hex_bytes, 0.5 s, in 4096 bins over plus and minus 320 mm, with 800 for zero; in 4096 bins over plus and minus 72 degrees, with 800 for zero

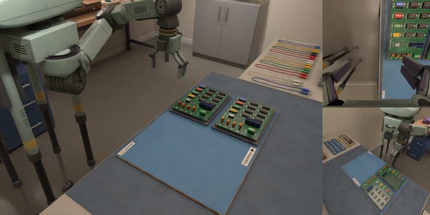R 26 438 885, 0 100 0, 82 0 -57, 120. Base. Camera 585, 0 56 83, 100 -1 0

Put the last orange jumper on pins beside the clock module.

done
